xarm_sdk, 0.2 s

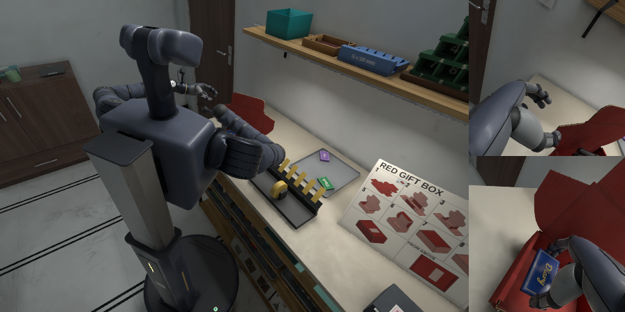R 532 38 77, -1 0 -100, 100 -5 -1, 79, tips 15 1 125, 24 94 125, 7 94 125, -10 43 56, -22 42 51. L 629 184 222, 8 -89 -44, -100 -8 0, 49, tips 15 -14 124, 24 -79 125, 6 -79 125, -10 -40 66, -22 -39 59. Base. Camera -355 -392 807, 68 30 -67, 42 -91 2
right.set_servo_cartesian([532.2, 37.7, 76.7, -179.6, -0.1, 86.9])
right.set_gripper_position(696)
right.move_thumb(14.9, 0.6, 124.8)
right.move_index(23.8, 94.0, 125.4)
right.move_middle(6.7, 94.4, 124.9)
right.move_ring(-10.0, 42.6, 56.0)
right.move_little(-21.9, 41.7, 50.6)
left.set_servo_cartesian([629.3, 184.5, 222.4, -179.8, -63.9, -85.4])
left.set_gripper_position(437)
left.move_thumb(15.1, -14.5, 124.1)
left.move_index(23.9, -78.8, 125.2)
left.move_middle(6.1, -78.9, 124.7)
left.move_ring(-9.9, -40.3, 66.0)
left.move_little(-21.6, -39.4, 59.2)
base.move(0.0, 0.0, 0.0)

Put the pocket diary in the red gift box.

right.set_servo_cartesian([534.2, 37.2, 41.1, -180.1, -0.3, 87.4])
right.set_gripper_position(563)
right.move_thumb(17.4, 39.6, 120.8)
right.move_index(22.5, 72.5, 125.4)
right.move_middle(5.5, 73.9, 122.8)
right.move_ring(-10.0, 42.8, 55.8)
right.move_little(-21.5, 41.7, 50.6)
left.set_servo_cartesian([629.1, 184.5, 222.5, -179.8, -63.9, -85.4])
left.set_gripper_position(436)
left.move_thumb(15.2, -14.2, 124.2)
left.move_index(23.8, -79.0, 125.2)
left.move_ring(-9.9, -40.4, 66.2)
left.move_little(-21.2, -39.2, 59.1)
